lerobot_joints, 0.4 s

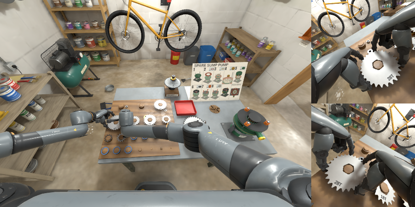R joints 52 -2 -85 58 14 -50 96, 532 228 31, -4 24 -97, 99 13 -1, 53, tips 14 -2 123, 28 92 125, 6 44 75, -13 40 67. L joints 34 76 -81 96 26 -8 75, 530 322 30, -4 -24 -97, -99 12 1, 51, tips 14 0 123, 28 -91 125, 6 -44 74, -13 -40 66. Torso joints 798. Base. Head 0 50. Camera 127 0 708, 64 0 -77, 0 -100 0
{"right_j1.pos": 51.7, "right_j2.pos": -2.2, "right_j3.pos": -85.2, "right_j4.pos": 58.4, "right_j5.pos": 13.8, "right_j6.pos": -49.9, "right_j7.pos": 95.6, "right_grip.pos": 55, "right_thumb_x.pos": 13.6, "right_thumb_y.pos": -1.8, "right_thumb_z.pos": 123.2, "right_index_x.pos": 27.7, "right_index_y.pos": 91.8, "right_index_z.pos": 125.3, "right_middle_x.pos": 5.6, "right_middle_y.pos": 44.0, "right_middle_z.pos": 75.0, "right_ring_x.pos": -13.1, "right_ring_y.pos": 40.3, "right_ring_z.pos": 66.7, "left_j1.pos": 33.6, "left_j2.pos": 76.4, "left_j3.pos": -80.8, "left_j4.pos": 95.9, "left_j5.pos": 26.4, "left_j6.pos": -8.1, "left_j7.pos": 74.7, "left_grip.pos": 53, "left_thumb_x.pos": 14.4, "left_thumb_y.pos": -0.2, "left_thumb_z.pos": 123.3, "left_index_x.pos": 27.6, "left_index_y.pos": -90.8, "left_index_z.pos": 124.9, "left_middle_x.pos": 5.6, "left_middle_y.pos": -44.0, "left_middle_z.pos": 74.3, "left_ring_x.pos": -13.1, "left_ring_y.pos": -40.3, "left_ring_z.pos": 66.0, "t1.pos": 797.7, "forward.pos": 0.0, "left.pos": 0.0, "turn_left.pos": 0.0, "pan.pos": -0.1, "tilt.pos": 50.4}

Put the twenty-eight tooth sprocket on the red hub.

{"right_j1.pos": 53.0, "right_j2.pos": -0.5, "right_j3.pos": -84.4, "right_j4.pos": 62.9, "right_j5.pos": 14.8, "right_j6.pos": -52.9, "right_j7.pos": 96.0, "right_grip.pos": 40, "right_thumb_x.pos": 17.5, "right_thumb_y.pos": 2.2, "right_thumb_z.pos": 124.4, "right_index_x.pos": 27.7, "right_index_y.pos": 90.0, "right_index_z.pos": 125.3, "right_middle_x.pos": 5.6, "right_middle_y.pos": 44.0, "right_middle_z.pos": 70.7, "right_ring_x.pos": -13.1, "right_ring_y.pos": 40.3, "right_ring_z.pos": 64.0, "left_j1.pos": 35.7, "left_j2.pos": 79.2, "left_j3.pos": -81.9, "left_j4.pos": 99.6, "left_j5.pos": 27.8, "left_j6.pos": -9.0, "left_j7.pos": 74.8, "left_grip.pos": 51, "left_thumb_x.pos": 18.1, "left_thumb_y.pos": -1.0, "left_thumb_z.pos": 124.2, "left_index_x.pos": 27.6, "left_index_y.pos": -89.6, "left_index_z.pos": 125.9, "left_middle_x.pos": 5.6, "left_middle_y.pos": -44.0, "left_middle_z.pos": 72.0, "left_ring_x.pos": -13.1, "left_ring_y.pos": -40.2, "left_ring_z.pos": 64.4, "t1.pos": 798.4, "forward.pos": 0.0, "left.pos": 0.0, "turn_left.pos": 0.0, "pan.pos": -0.2, "tilt.pos": 50.4}
